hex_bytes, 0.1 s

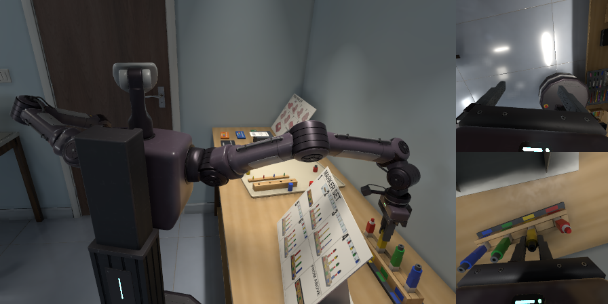R 513 593 707, 0 100 -1, 19 1 98, 23. L -570 703 1213, 0 100 0, 99 0 -17, 110. Base. Camera 706, 1 41 91, 100 -2 0

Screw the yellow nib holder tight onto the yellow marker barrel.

800800800800800800B0B800800800800800800000800800800
